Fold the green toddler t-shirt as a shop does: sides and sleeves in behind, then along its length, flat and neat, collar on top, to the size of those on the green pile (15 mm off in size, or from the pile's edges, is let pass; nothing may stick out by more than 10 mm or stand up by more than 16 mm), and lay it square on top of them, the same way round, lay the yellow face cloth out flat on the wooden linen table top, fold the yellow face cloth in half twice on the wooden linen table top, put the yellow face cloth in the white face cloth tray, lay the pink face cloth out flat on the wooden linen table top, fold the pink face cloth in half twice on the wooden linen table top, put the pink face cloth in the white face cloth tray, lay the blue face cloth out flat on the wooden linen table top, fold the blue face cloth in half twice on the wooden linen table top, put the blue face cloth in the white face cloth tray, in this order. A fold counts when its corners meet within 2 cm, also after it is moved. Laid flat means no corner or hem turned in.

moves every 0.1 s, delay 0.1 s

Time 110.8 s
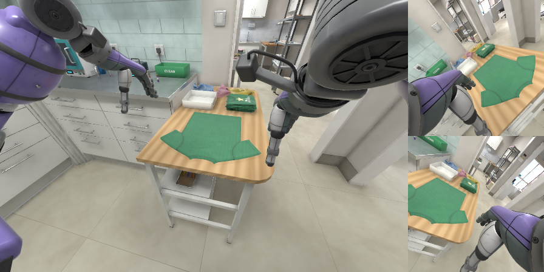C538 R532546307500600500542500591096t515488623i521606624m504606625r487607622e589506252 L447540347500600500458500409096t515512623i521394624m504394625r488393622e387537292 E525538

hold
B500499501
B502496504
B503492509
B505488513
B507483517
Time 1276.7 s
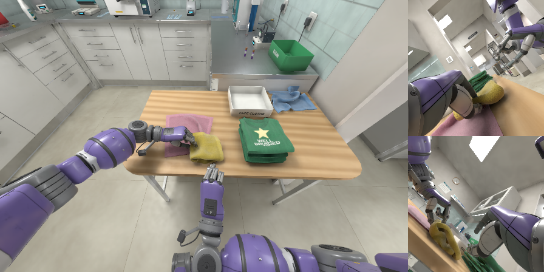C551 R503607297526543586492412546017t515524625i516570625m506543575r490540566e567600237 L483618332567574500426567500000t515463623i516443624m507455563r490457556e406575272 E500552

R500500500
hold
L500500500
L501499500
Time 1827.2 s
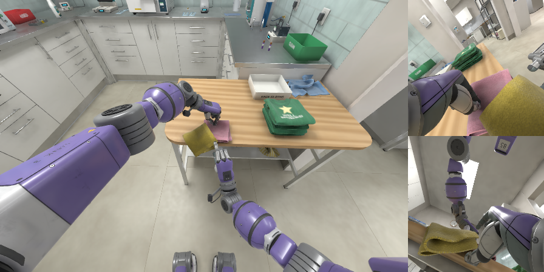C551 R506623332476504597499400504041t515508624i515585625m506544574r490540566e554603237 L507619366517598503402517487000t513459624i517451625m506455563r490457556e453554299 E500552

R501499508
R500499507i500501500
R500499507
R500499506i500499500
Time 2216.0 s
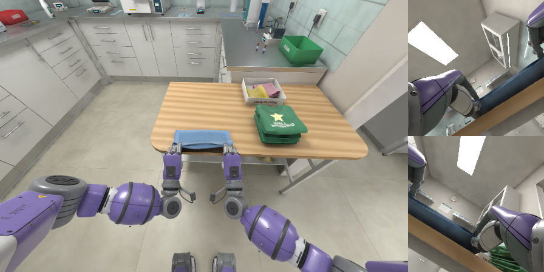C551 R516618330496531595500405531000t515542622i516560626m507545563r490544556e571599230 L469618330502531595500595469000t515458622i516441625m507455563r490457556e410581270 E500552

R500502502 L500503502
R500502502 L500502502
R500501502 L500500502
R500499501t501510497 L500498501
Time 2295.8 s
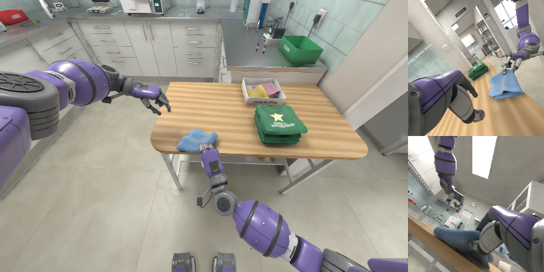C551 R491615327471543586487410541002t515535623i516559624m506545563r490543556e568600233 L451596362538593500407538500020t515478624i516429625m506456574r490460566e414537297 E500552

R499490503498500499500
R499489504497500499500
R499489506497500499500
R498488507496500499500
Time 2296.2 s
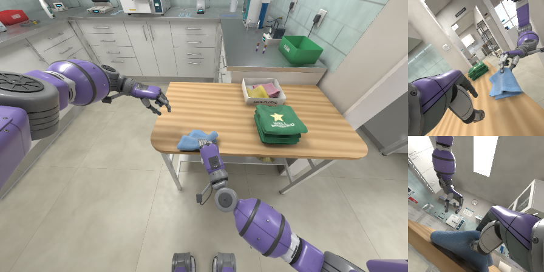C551 R491611329472546584485411544002t515535623i516559624m506545563r490543556e567601232 L451596362538593500407538500020t515478624i516429625m506456574r490460566e414537297 E500552

R498487508496500499500
R497487508497500499500
R497487509497500499500e499499510
R497487511496500499500e503497517
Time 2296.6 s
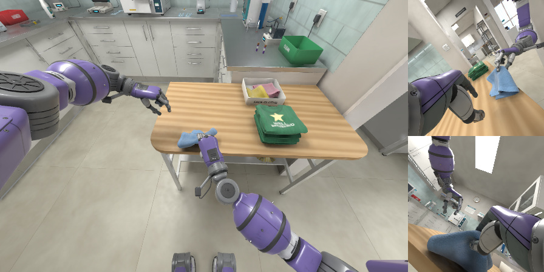C551 R490605333473551581484414549002t515534623i516559624m506545563r490543556e564601233 L451596362538593500407538500020t515478624i516429625m506456574r490460566e414537297 E500552

R497486512496500498500
R496487511496500498500t501514495
R497487510496500499500
R497488510496500499500
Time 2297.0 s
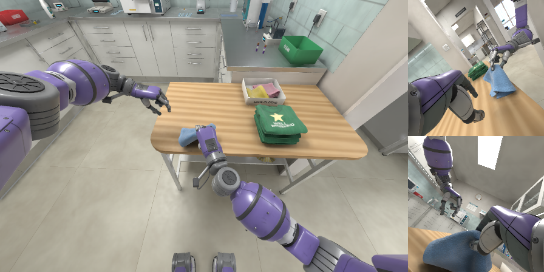C551 R488601337474556579482417553002t515534623i516559624m506545563r490543556e565600239 L451596362538593500407538500020t515478624i516429625m506456574r490460566e414537297 E500552

R497487511496500499500
R497487511496500499500
R498487511496500498500
R498487510496500498500
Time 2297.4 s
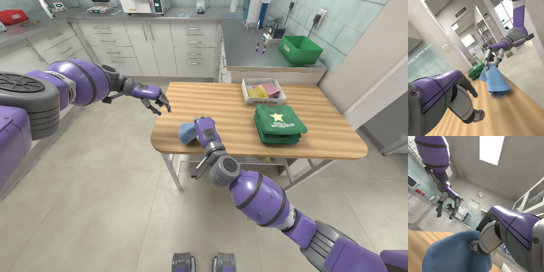C551 R487596341475561575481420558002t515534623i516558624m506545563r490543556e565599247 L451596362538593500407538500020t515478624i516429625m506456574r490460566e415537297 E500552

R497488510496500499500
R497488510497500499500
R497488511497500499500
R498489510497500499500
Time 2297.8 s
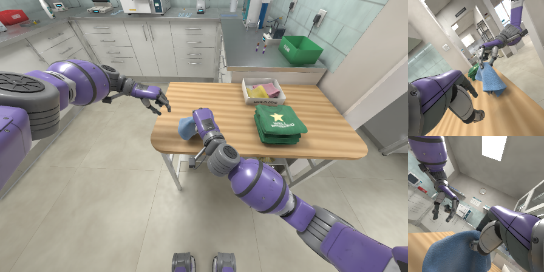C551 R486591345476565573480424561002t515534623i516558624m506545563r490543556e566596255 L451596362538593500407538500020t515478624i516429625m506456574r490460566e415537297 E500552

R498490510496500499500
R498491509497500499500
R498491508497499499500
R498492507497499499500
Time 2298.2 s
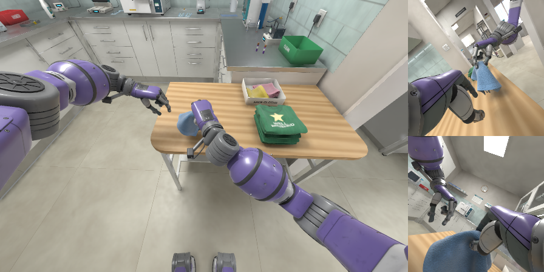C551 R486587349477568570479427565002t515534624i516558624m506545563r490543556e565593261 L451596362538593500407538500020t515478624i516429625m506456574r490460566e414537297 E500552

R498492507
R498493506498500499500
R499494505t501515495
hold
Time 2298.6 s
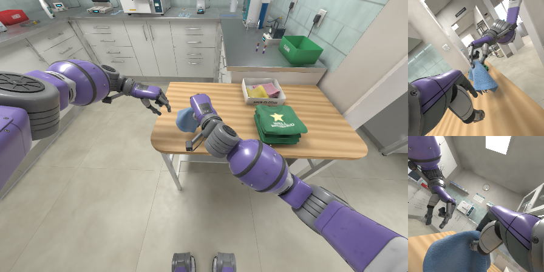C551 R485584352477570567477429567002t516534624i516558624m506545563r490543556e564590266 L451596362538593500407538500020t515478624i516429625m506456574r490460566e415537297 E500552

hold
R500500500
hold
hold
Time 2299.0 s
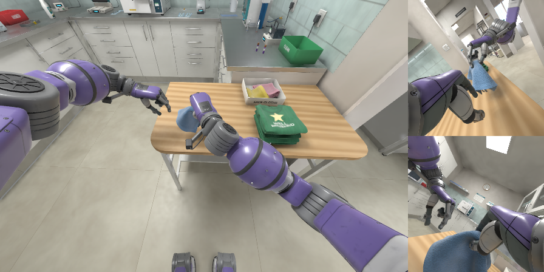C551 R485584352477571567477429567002t515534624i516558624m506545563r490543556e564590267 L451596362538593500407538500020t515478624i516429625m506456574r490460566e414537297 E500552

hold
hold
hold
hold
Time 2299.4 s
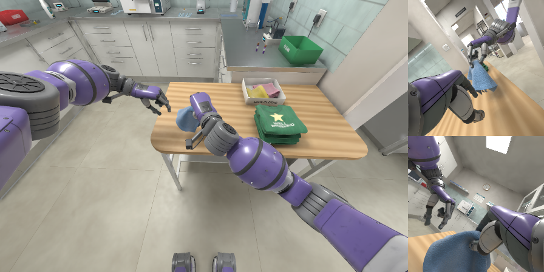C551 R485584352477571567477429567002t515534624i516558624m506545563r490543556e564590267 L451596362538593500407538500020t515478624i516429625m506456574r490460566e414537297 E500552

hold
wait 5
R500500501502501501500
R501501502505501502500
R501502503507501502500
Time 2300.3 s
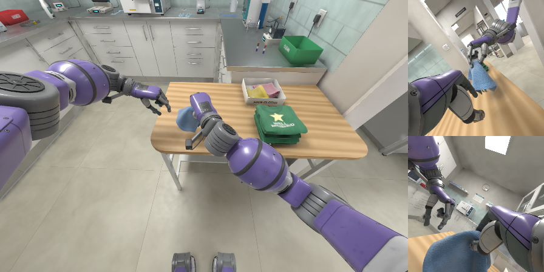C551 R485584352477569569478428566002t515534624i516558624m506545563r490543556e564590267 L451596362538593500407538500020t515478624i516429625m506456574r490460566e414537297 E500552

R502502503508501503500
R502501504510502503500i502487495
R502502504511502503500
R501503504512502504500e485514480
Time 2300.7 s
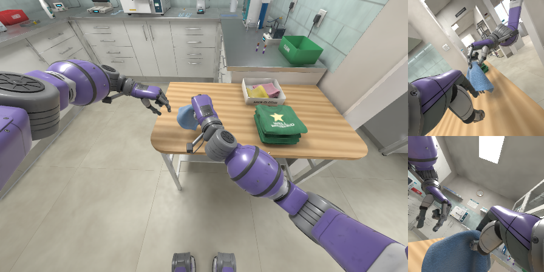C551 R486584354476559577482419556002t515534623i516558624m506545563r490543556e562593262 L451596362538593500407538500020t515478624i516429625m506456574r490460566e414537297 E500552

R502503505512502504500e482514479
R502503504512502504500
R502502505512502503500e486508487
R501503505512501503500e493503496
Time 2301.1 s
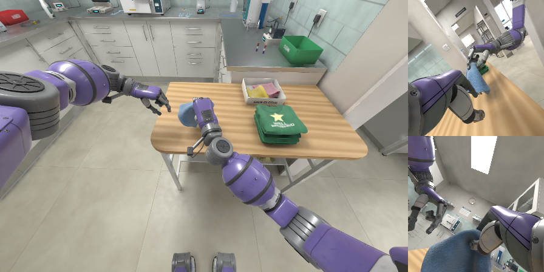C551 R486585356476543587489410541001t515536623i516559625m506545563r490543556e555599253 L451596362538593500407538500020t515478624i516429625m506456574r490460566e414537297 E500552

R502503505512501503500e498499503
R502502504511502503500
R501501503510502503500i503485495
R500500503509501503500
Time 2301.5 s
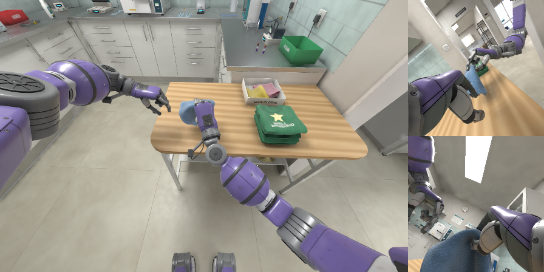C551 R487585358476530593493404529001t515536623i516560625m506545563r490543556e554599254 L451596362538593500407538500020t515478624i516429625m506456574r490460566e414537297 E500552

R501501503507500502500
R501500502504500501500i502484494
hold
hold
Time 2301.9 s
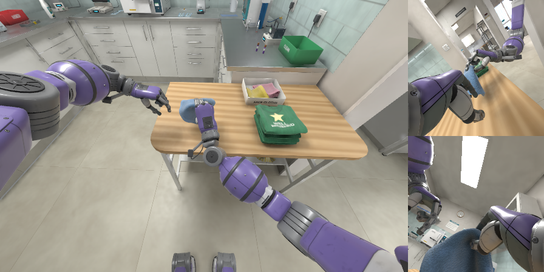C551 R487585359476522595495402521001t515537623i516560625m506545563r490543556e555597257 L451596362538593500407538500020t515478624i516429625m506456574r490460566e414537297 E500552

hold
hold
hold
hold
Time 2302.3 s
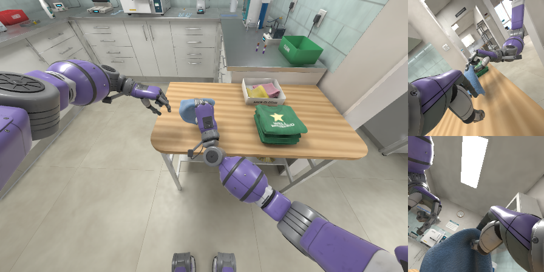C551 R487585359476522595495402521001t515537623i516560625m506545563r490543556e555597257 L451596362538593500407538500020t515478624i516429625m506456574r490460566e415537297 E500552

hold
hold
hold
hold
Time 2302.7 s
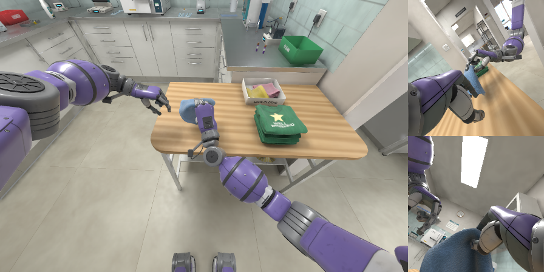C551 R487585359476522595495402521001t515537623i516560625m506545563r490543556e555597257 L451596362538593500407538500020t515478624i516429625m506456574r490460566e415537297 E500552

hold
hold
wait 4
R499500508501500500500
R498500516
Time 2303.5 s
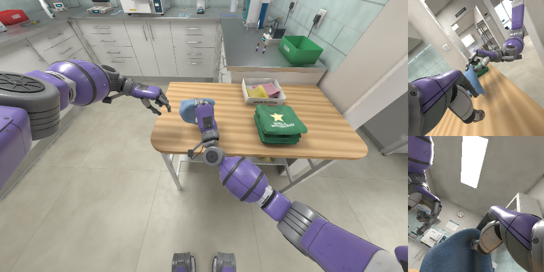C551 R487585359476522595495402521001t515537623i516560625m506545563r490543556e555597257 L451596362538593500407538500020t515478624i516429625m506456574r490460566e415537297 E500552

R497499521
R497500520
R497500520
R497500520
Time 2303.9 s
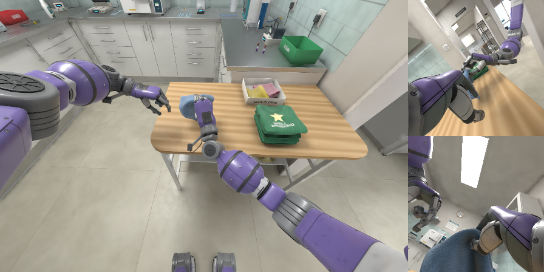C551 R486585367476521595495402520001t515537623i516560625m506545563r490543556e552595263 L451596362538593500407538500020t515478624i516429625m506456574r490460566e415537297 E500552

R497499520
R497500520
R497500520
R497499520
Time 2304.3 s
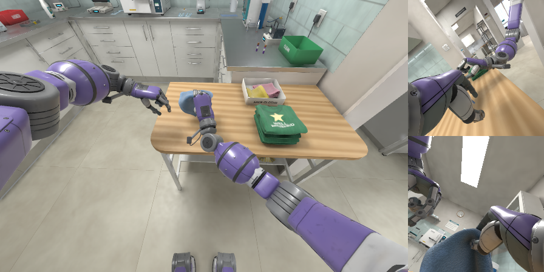C551 R485585375476521595495402520001t515537623i516560625m506545563r490543556e548591270 L451596362538593500407538500020t515478624i516429625m506456574r490460566e415537297 E500552

R498500520
R498500518
R499503510
R500506500
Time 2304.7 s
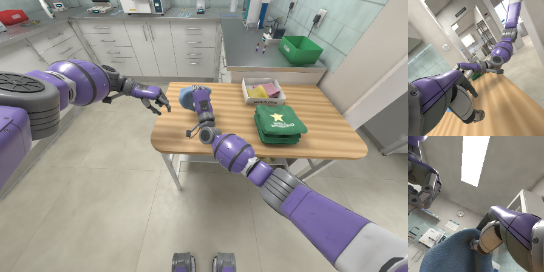C551 R484585383476521595495402520001t515537623i516560625m506545563r490543556e544587276 L451596362538593500407538500020t515478624i516429625m506456574r490460566e414537297 E500552

R500508494
R501508493
R501509493
R501509493
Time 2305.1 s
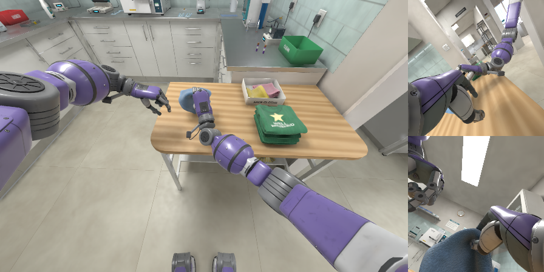C551 R484588382476521595495402520001t515537623i516560625m506545563r490543556e544588275 L451596362538593500407538500020t515478624i516429625m506456574r490460566e415537297 E500552

R501507491
R502505488
R502504486501500501500
R502505486
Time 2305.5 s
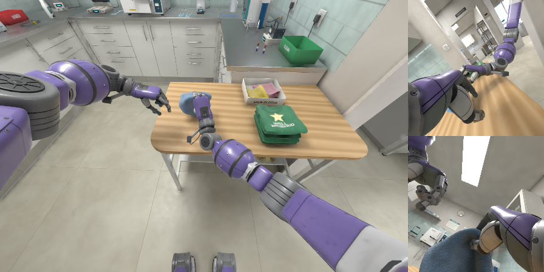C551 R485591378476521595495402520001t515537623i516560625m506545563r490543556e545590273 L451596362538593500407538500020t515478624i516429625m506456574r490460566e415537297 E500552

R502505486e509505492
R502505486
R502505485
R501505485
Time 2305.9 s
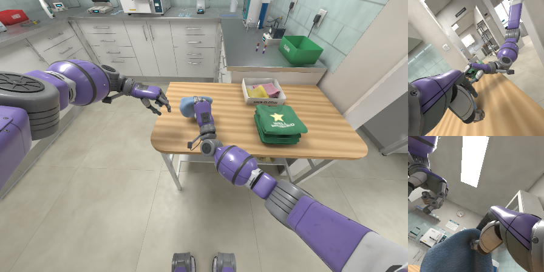C551 R485593372476520595496402520001t515537623i516560625m506545563r490543556e548592269 L451596362538593500407538500020t515478624i516429625m506456574r490460566e414537297 E500552

R502504486
R502505487
R502505487
R502505485
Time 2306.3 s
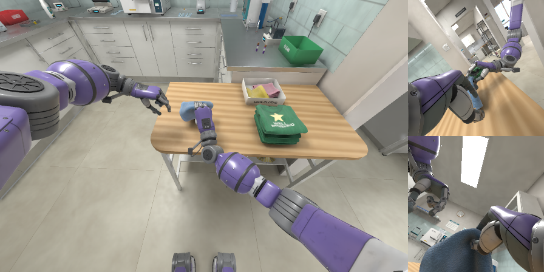C551 R486595367476520595496402520001t515537623i516560625m506545563r490543556e551594264 L451596362538593500407538500020t515478624i516429625m506456574r490460566e414537297 E500552

R502505485
R502508485
R502508485
R503508485
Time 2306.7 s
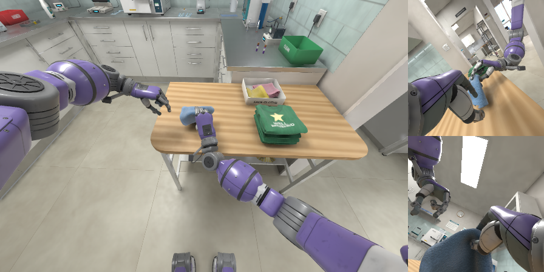C551 R487598360476520595496402520001t515537623i516560625m506545563r490543556e553597259 L451596362538593500407538500020t515478624i516429625m506456574r490460566e414537297 E500552

R503507485
R502508485
R502508485
R502508485e507502492
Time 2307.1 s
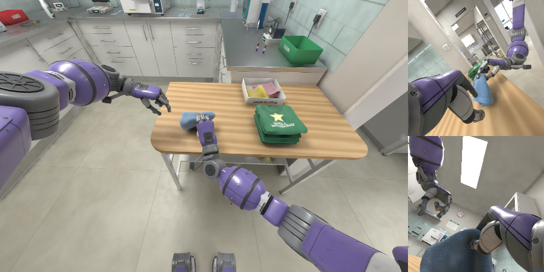C551 R488600354476520595496402520001t515537623i516560625m506545563r490543556e555598255 L451596362538593500407538500020t515478624i516429625m506456574r490460566e414537297 E500552

R503508485e508501492
R502508485
R502507485
R502508485
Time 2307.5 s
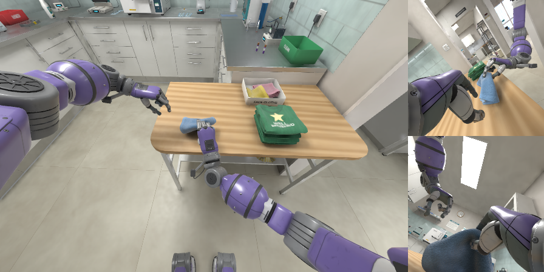C551 R489603348476520595496402520001t515537623i516560625m506545563r490543556e557599252 L451596362538593500407538500020t515478624i516429625m506456574r490460566e414537297 E500552

R503508486
R502508487
R502509487
R502508488
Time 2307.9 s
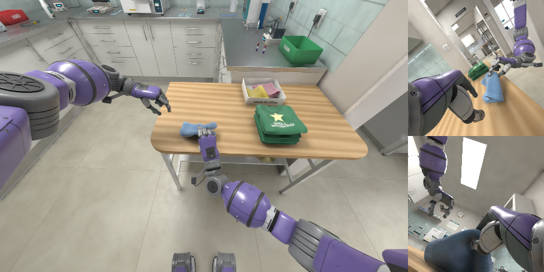C551 R490607342476520595496402520001t515537623i516560625m506545563r490543556e559600247 L451596362538593500407538500020t515478624i516429625m506456574r490460566e414537297 E500552

R502509488
R501509488
R502509488
R502508488
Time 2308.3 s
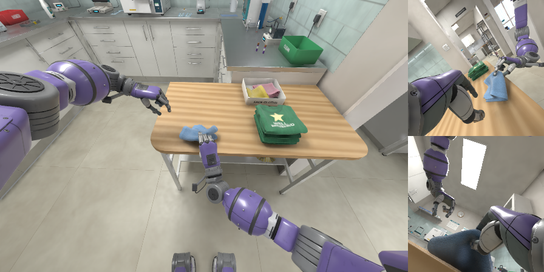C551 R490610337476520595495402520001t515537623i516560625m506545563r490543556e560601244 L451596362538593500407538500020t515478624i516429625m506456574r490460566e414537297 E500552

R502508489
R501507491
R501507492
R501507492
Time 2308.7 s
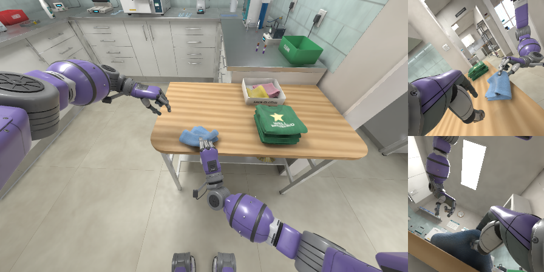C551 R491614333476520595496402519001t515537623i516560625m506545563r490543556e560601242 L451596362538593500407538500020t515478624i516429625m506456574r490460566e414537297 E500552

R501507491
R501507492
R501504495
hold
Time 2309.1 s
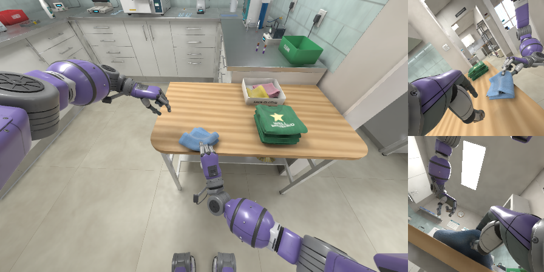C551 R492616329476520595496402519001t515537623i516560625m506545563r490543556e561601240 L451596362538593500407538500020t515478624i516429625m506456574r490460566e414537297 E500552

hold
hold
L503500500500498501500
L506500499499497503500t500501500i499499500
L509500498499496503500
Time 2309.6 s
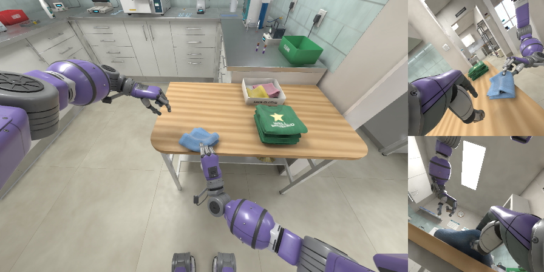C551 R492617329476520595496402520001t515537623i516560625m506545563r490543556e561601239 L452596362537593501407537498020t515478624i516429625m506456574r490460566e413535297 E500552

L511500498500495504500i500498500
L512501498500494504500t500501500i500499500
L513500497499494504500t500502500i500499500
L514501497499494504500i500499500
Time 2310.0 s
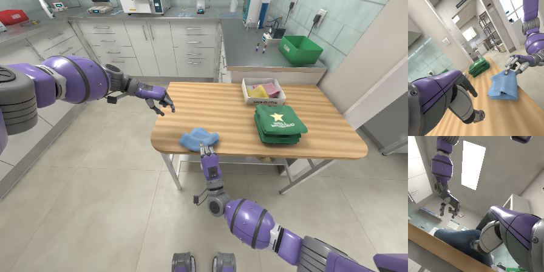C551 R492617329476520595496402520001t515537623i516560625m506545563r490543556e561601239 L456596361532595502406532492022t515479624i515427625m506456574r490460566e409531295 E500552

L515501497499493505500i500498500
L516502497499492505500
L517502497499492505500t500501500
L518503497499492506500i500499500e499491499
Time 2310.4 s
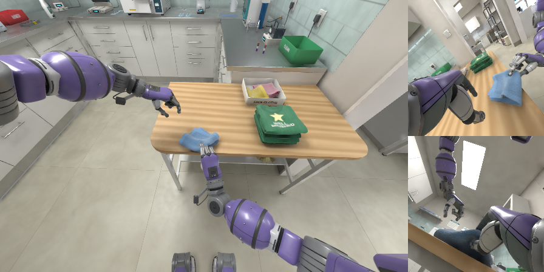C551 R492617329476520595496402519001t515537623i516560625m506545563r490543556e561601239 L461597360526597503405526482024t515480624i515426626m506456574r490460566e407526294 E500552

L519503497500493506500t500502500i500499500e500494500
L519503497500492505500i500499500
L519504497499492505500t501502500i500498500
L518506497498492506500
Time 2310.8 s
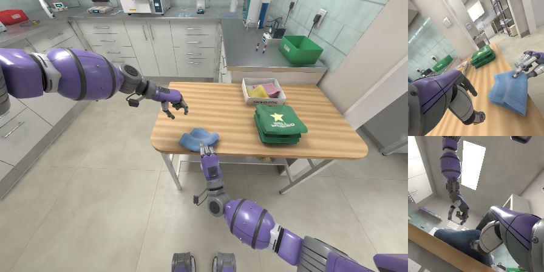C551 R492617329476520595496402520001t515537623i516560625m506545563r490543556e561601239 L469598359518598505406518472026t515482624i515425626m506456574r490460566e407522294 E500552

L517507498498493506500t500502500
L517510498499493505500
L517513497498493505500i500499500
L516515498498493505500
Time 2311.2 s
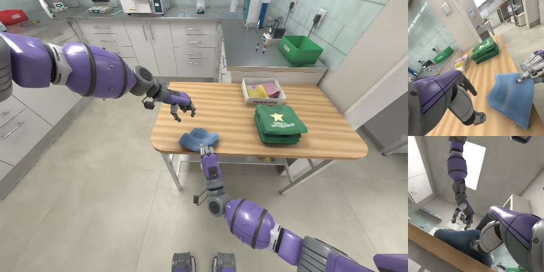C551 R492617329476520595496402520001t515537623i516560625m506545563r490543556e561601239 L476601358510599504408510461029t515484624i515423626m506456574r490460566e414517297 E500552

L516517498498494504500t500501500i500499500
L514518498498494504500
L512517498499495503500i500499500
L511514499499496503500
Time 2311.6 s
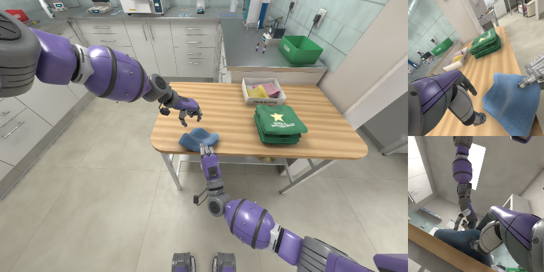C551 R492617329476520595496402520001t515537623i516560625m506545563r490543556e561601239 L482608357503600501412503453030t515484624i515422626m506456574r490460566e423515300 E500552

L509512499499496503500
L506506500
hold
hold
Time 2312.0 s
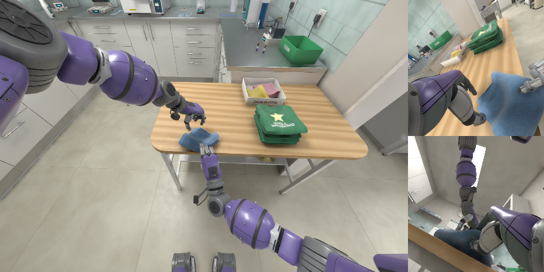C551 R492617329476520595496402520001t515537623i516560625m506545563r490543556e561601239 L485613356499600500414499448031t515485624i515422625m506456574r490460566e430516302 E500552

hold
L500504499
L500507499
L500509500500501499500
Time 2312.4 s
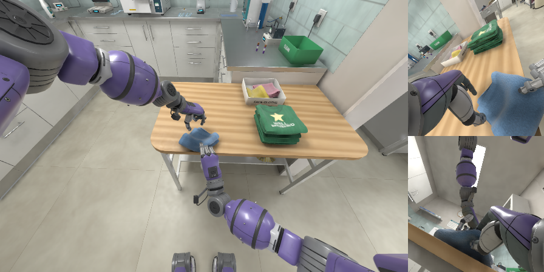C551 R492617329476520595496402520001t515537623i516560625m506545563r490543556e561601239 L485613356499600500414500448031t515485624i515422625m506456574r490460566e430516302 E500552

L500508501
L500509500
L500509499
L500508500500501499500
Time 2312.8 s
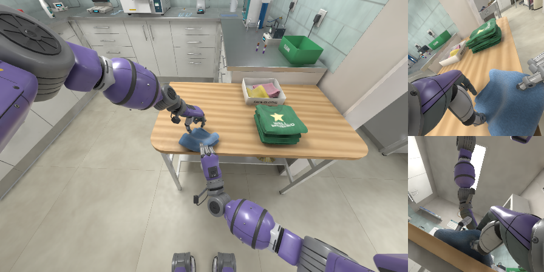C551 R492617329476520595496402520001t515537623i516560625m506545563r490543556e561601239 L485617356500600500414500449031t515485624i515422625m506456574r490460566e429520302 E500552

L500508500
L500505500
hold
hold
